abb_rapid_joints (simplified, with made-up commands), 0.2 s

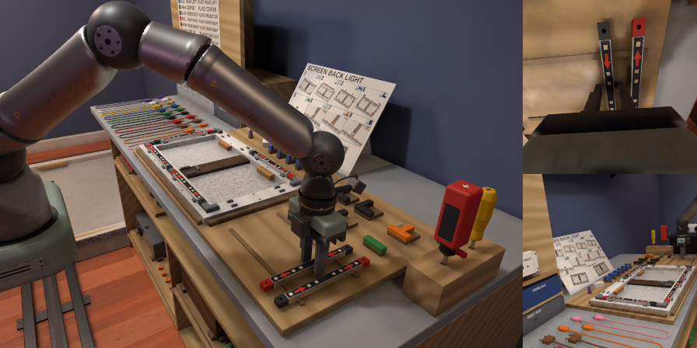R joints 42 49 3 77 -3 54 -39, 519 -404 37, 0 0 -100, 0 -100 0, 30. Torso joints 453. Camera 133 -839 502, 47 76 -44, 85 -53 0
MoveAbsJ [42.3,49.5,3.4,76.5,-2.8,54.1,-38.5], v10, fine, tool0;
g_MoveTo 29.7;
Set_torso [452.7];

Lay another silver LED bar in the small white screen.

MoveAbsJ [42.3,49.5,3.3,76.6,-2.9,54.1,-38.5], v10, fine, tool0;
g_MoveTo 0.0;
